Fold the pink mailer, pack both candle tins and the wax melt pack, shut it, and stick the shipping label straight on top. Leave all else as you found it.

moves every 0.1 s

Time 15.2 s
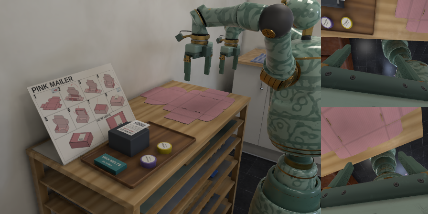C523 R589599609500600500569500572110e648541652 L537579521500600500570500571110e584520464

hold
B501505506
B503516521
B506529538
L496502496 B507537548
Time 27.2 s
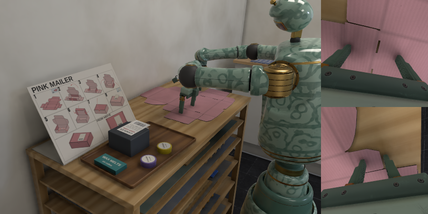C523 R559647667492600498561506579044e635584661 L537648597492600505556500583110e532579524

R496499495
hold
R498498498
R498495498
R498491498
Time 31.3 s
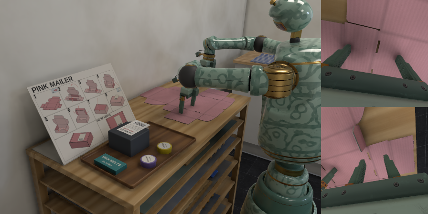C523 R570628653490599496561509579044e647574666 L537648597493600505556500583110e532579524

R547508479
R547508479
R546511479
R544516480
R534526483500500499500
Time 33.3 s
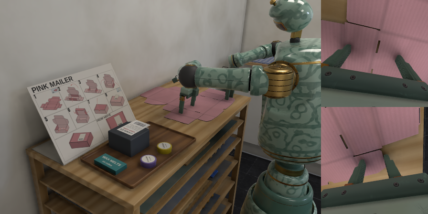C523 R601646637493600498561506579045e669581670 L537648597492600505556500583110e532579524

R495486495
R494482493498500502500
R492481491
R490482489
R488483486
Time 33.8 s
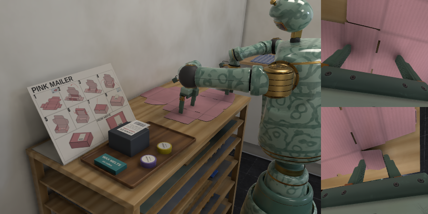C523 R599637634492600497561507579046e667576670 L537648597492600505556500583110e532579524

R490487488498500502500
R501499504
R511512520
R511526519
R505533509
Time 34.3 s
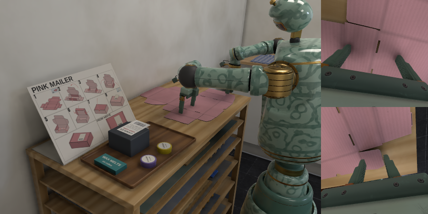C523 R601640638491599496561509579044e671578670 L537648597492600505556500583110e532579524

R500523500
R497506496
R494488492
R492476490
R489475485
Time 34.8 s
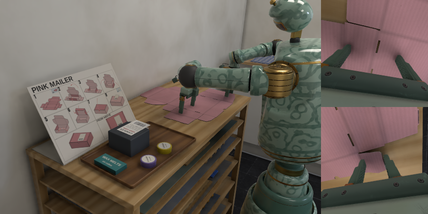C523 R599640635491599496561509579044e669578670 L537648597492600505556500583110e532579524

R486479480
R482487475
R480496472
R479508471
R480518472
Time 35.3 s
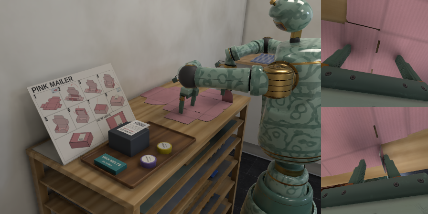C523 R590636621491600496561509579044e652576668 L537648597492600505556500583110e532579524

R484526477
R490527484
R495517493
R498506498
R499503500
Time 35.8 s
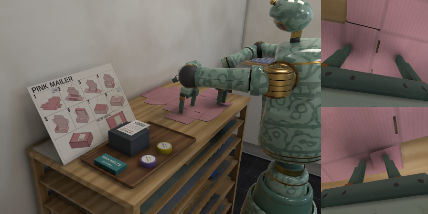C523 R585645614491600496561508579045e643582665 L537648597492600505556500583110e532579524

R500501501
R502490504
R505477509 L501506500
R509471514 L501501499
R511473517 L501494499
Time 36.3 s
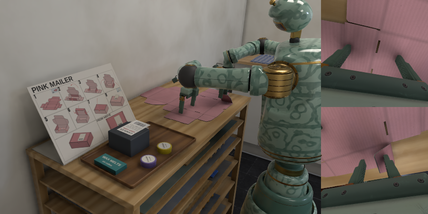C523 R588635619490599496561509579044e648577667 L537647597493600505556500583110e532579524

R512474517 L501488499
R511476515 L501485500
R507485509 L501491500
L500497500
hold
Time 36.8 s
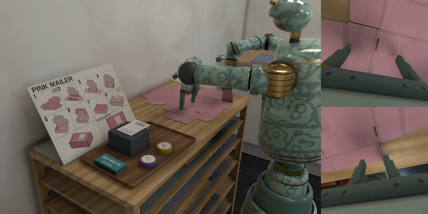C523 R592627624490599496561509579044e656571669 L537643597493600505556500583110e532576524

hold
hold
R488500516503498499540 L489497501501500499460
R475502531507496498540 L477495502502500499460
R469508533507495498540 L472496502502500498460
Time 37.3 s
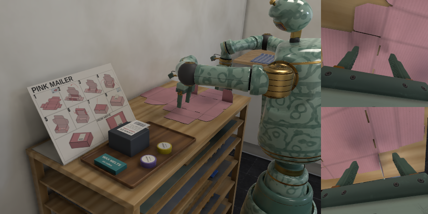C523 R584628632493600501558503581089e652571668 L531642598494600507556498583070e531576523

R470514530505496499526 L472496501502499498470
R472522525 L473498501501498498500
R474528520502500501500 L474501501501497498500
R479528515 L474504501501497498500
R486524509 L476506500501497498500
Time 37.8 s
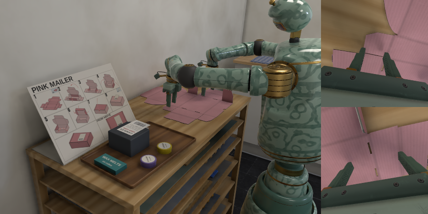C523 R571641644493600505556500583110e643579665 L516642598499600508552494585044e531579523

R494519504 L486508500501497498500
R499515501 L495511501
R500513500 L500513501
R500512500 L501512501
R501510500 L500507500
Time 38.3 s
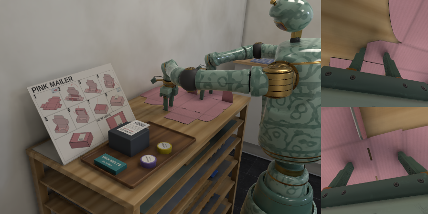C523 R570647644492600505556500583109e642583664 L514648598500600509550492586044e533583525

R501511500
L499504500
L499502501
hold
L502500504500499500500
L505499507
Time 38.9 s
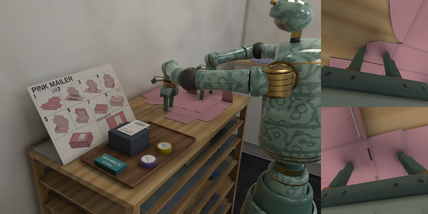C523 R570647644492600505556500583109e642583664 L514648598499600508549494587046e533583525

L505498508
hold
L505495506
L505491507
L507486509
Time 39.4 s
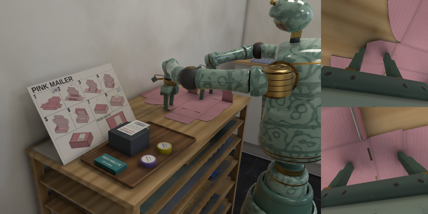C523 R570647645492600505556500583109e642583664 L514646599498600507549495587047e533582526

L508482511502499498500
L510481513
L512482515
L513485517503500498500
L512488516
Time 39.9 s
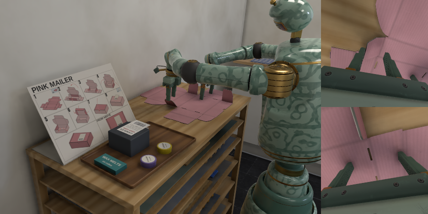C523 R570647645492600505556500583109e642583664 L517635604499600509549493587046e534576529

L503497502
L494506488
L490514485
L491519489
L495524494
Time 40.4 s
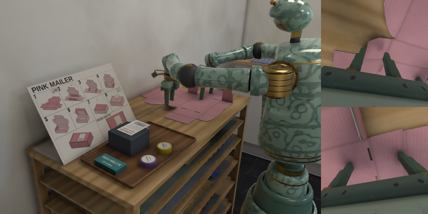C523 R570647645492600505556500583109e642583664 L514641599500599510549491587044e532579524

L498525498
L500517503
L502505506
L505488509
L508476512
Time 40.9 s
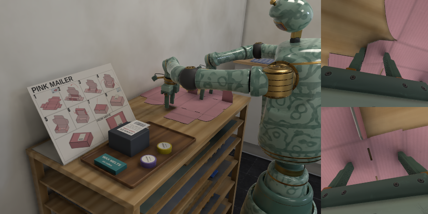C523 R570647645492600505556500583109e642583664 L515643601500599510548491587045e533582525

L511475517
L513479521
L515486526
L518493529
L519506531
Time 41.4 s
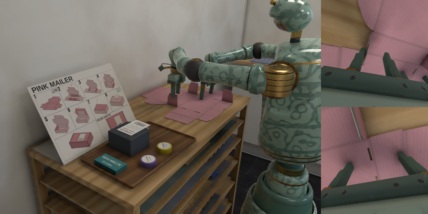C523 R570647645492600505556500583109e642583664 L524635614500600510549491587045e539577536

L518518531
L514526525
L509527517
L504518509
hold
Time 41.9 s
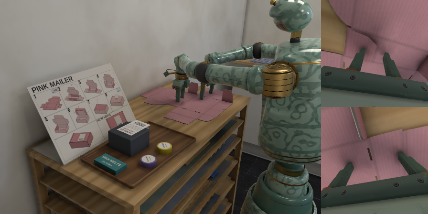C523 R570647645492600505556500583109e642583664 L530646623500600510548491587044e551583549

hold
L498498499
L495485494
L490470487e480481482
L487466480e476478476
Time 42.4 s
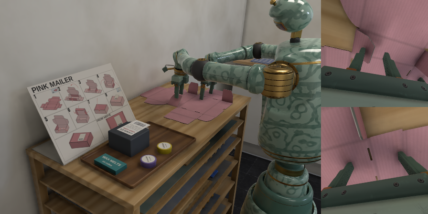C523 R570647645492600505556500583109e642583664 L528639620500599510549491587044e546579545

L484470475
L483477469
L486484464
L504495461
L523503460499500499500
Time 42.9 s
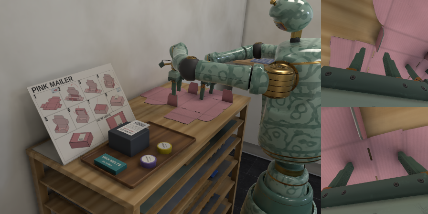C523 R570647645492600505556500583109e642583664 L525628601499599511549491587044e532572525

L533508461
L537509462
L538509463
L537509463
L536511464
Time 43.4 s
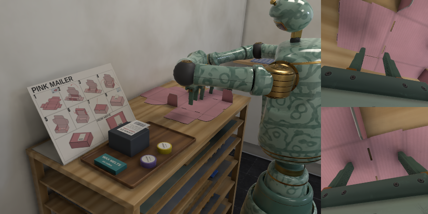C523 R570647645492600505556500583109e642583664 L545632580499599511549491587044e526571506

L535515466
L528526475498500499500
L520535485
L512534494
L505525499
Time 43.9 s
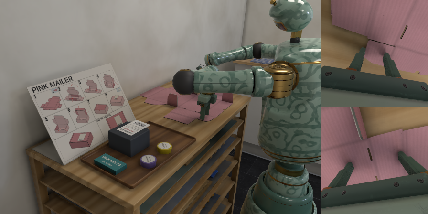C523 R570647645492600505556500583109e642583664 L557647571499600509549492587044e525578501

L501514501
hold
hold
L500498500
L500492499500500500500
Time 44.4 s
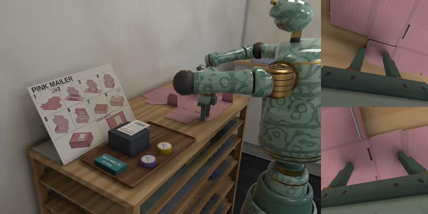C523 R570647645492600505556500583109e642583664 L557646570499600508549493587044e525579502

L496492499500501500500
L492498499500503500500
L494507500
L498513501
L500510502
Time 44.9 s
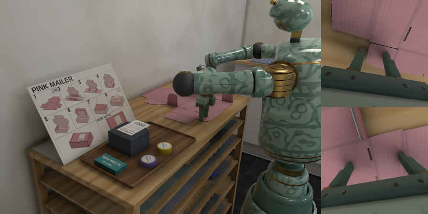C523 R570647645492600505556500583109e642583664 L555648570499600508551493586045e525579501

hold
hold
L502501504501500499500
L504499507
L503498506
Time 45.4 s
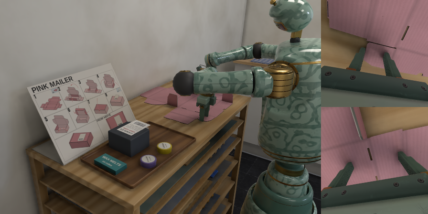C523 R570647645492600505556500583109e642583664 L556648571499600508551494586046e526579502

hold
L501496503
L501492504
L502486506
L504482508501500499500
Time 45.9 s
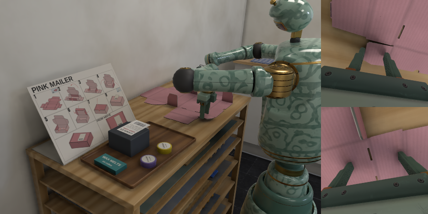C523 R570647645492600505556500583109e642583664 L556643572499600508551493586046e525577503

L505481510
L507482512
L508484514502500499500
L507488512
L496499497
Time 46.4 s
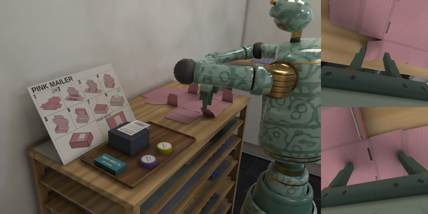C523 R570647645492600505556500583110e642583664 L559634576500600509551492586045e526570508

L486512482
L487526483
L494533493
L500523501e501520499
L502506505e501508504
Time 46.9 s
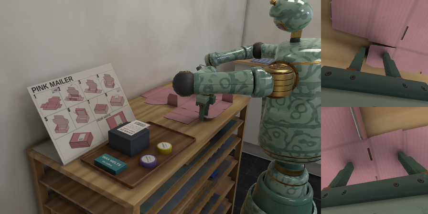C523 R570647645492600505556500583110e642583664 L556646571500600510551491585044e525579500

L504489508
L506477511
L510475516
L513479521
L516487526
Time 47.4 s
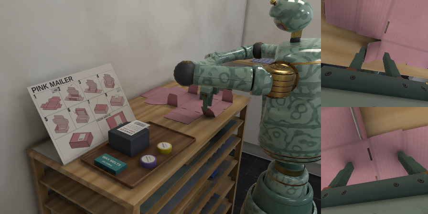C523 R570647645492600505556500583110e642583664 L561635579500600510551491585045e526572508

L518495529
L519507530
L519519529
L515526523
L510527516
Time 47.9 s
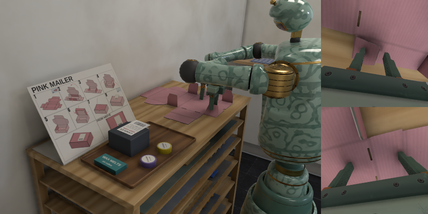C523 R570647645492600505556500583110e642583664 L571643593500600509551492586044e533575526

L505518508
L501506503
hold
L499500501
L497489497
L493476492
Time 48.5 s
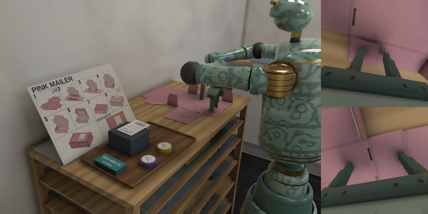C523 R570647645492600505556500583110e642583664 L571645594500600509551492585044e533576527

L489472487e492484484
L488474484
L488475483
L489477485
L493486492
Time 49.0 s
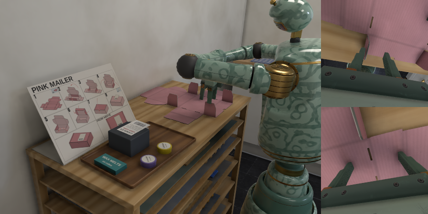C523 R570647645492600505556500583110e642583664 L565629585501599511551491585044e529567517

L497496498
hold
hold
hold
hold
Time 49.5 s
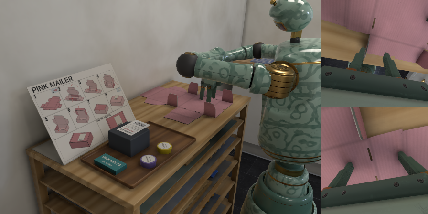C523 R570647645492600505556500583110e642583664 L565628584501599510551491585044e529566516

L498501502
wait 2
L499501501
hold
L500501500500500500460
L510500486499501504460
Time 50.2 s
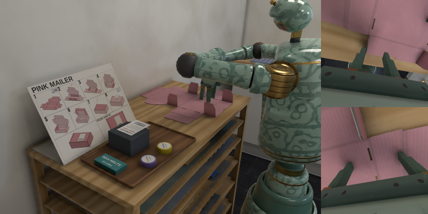C523 R570647645492600505556500583110e642583664 L565628585501599510551491585027e529566516

R500513500 L522500470497503508473
L522513470498504509500
L515531480499503507500e501513508
L507540492500501504500e500528509
L500541499
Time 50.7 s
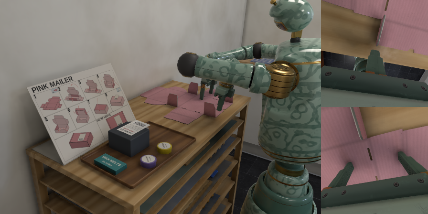C523 R570647645492600505556500583110e642583664 L574639573488599509556500583000e530568519

L497522502
L495497504
L493485505
L492484505
L491484506
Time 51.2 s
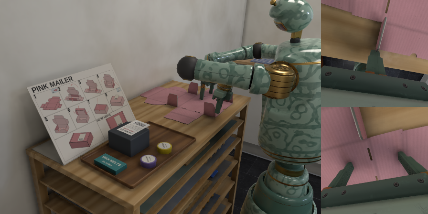C523 R570647645492600505556500583110e642583664 L572640574488599509556500583000e529569519

L489484508499500499500
R501514500500499499500 L486485510498500498500
L483486512498500497500
L480488513498500496500
L479492514497500496500
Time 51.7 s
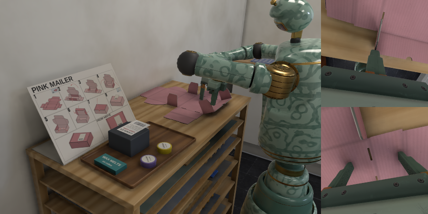C523 R570647645492600505556500583110e642583664 L566631578493600505556499583000e529564516

L479495515496500496500
L479497515496500495500
L479500514497500495500
L479502514497500496500
L480504514497500496500
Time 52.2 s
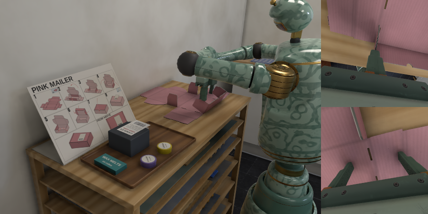C523 R570647645492600505556500583110e642583664 L556629585503600498556500583000e530565519

L480506514497499495500
L481510514497500496500
L482513513497500497500
L489510509
L495505503
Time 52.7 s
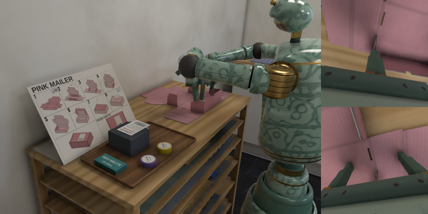C523 R570647645492600505556500583110e642583664 L547632591510599493556500583000e531569524

hold
L497505501500500500500
hold
hold
R501514500503499504500
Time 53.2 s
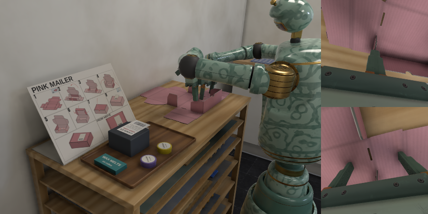C523 R570647645491599506556500583110e642583664 L547632591511599493556500583000e531570524

R501513500507499509500
R501513500508499511500
R501513500508499512500
R501513500508499512500
R501513500508499511500
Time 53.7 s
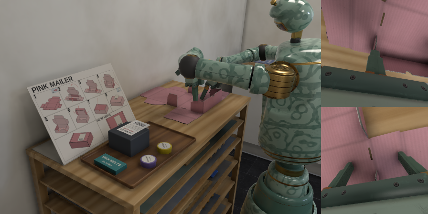C523 R570646644467592522556500583110e650586666 L547632591510599493556500583000e531570524

R501513500508499511500
R501513499508499511500 L497504502500500501500
R501513499504499506500 L490494506503500506500e500499499
L481482512507500511500e499491496
L471483521509500512500
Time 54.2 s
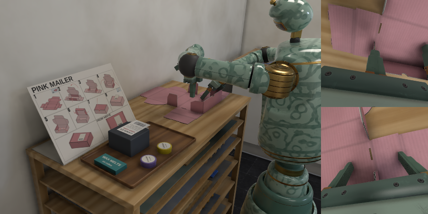C523 R570646644454583531557500582110e655589667 L543629593502600498556500583000e531568523

L461493528508500511500
R501513500499499499500 L455499532507500510500
L454501533507500510500
L454501533507500510500
L455502533507500510500
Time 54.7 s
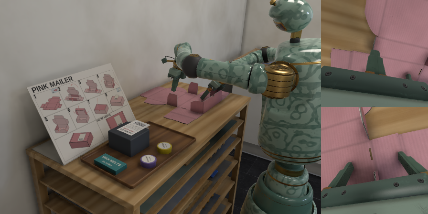C523 R570646644454583531557500582110e655589667 L517627611481597513555500583000e535571531

L463514527506500508500
L474529519504501506500
L487538511
L497541504
L502523500501500501500
